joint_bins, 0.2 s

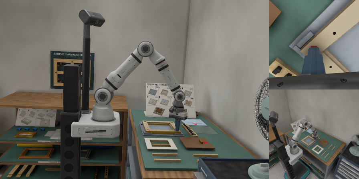R joints 7 34 113 1 32 -58, 548 -56 57, 3 1 -100, -77 64 -1, 0. Torso joints 526. Base. Camera 115 -1639 567, 8 98 -16, 100 -8 5

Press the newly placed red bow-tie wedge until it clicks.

128 128 128 128 128 128 1 128 128 128 128
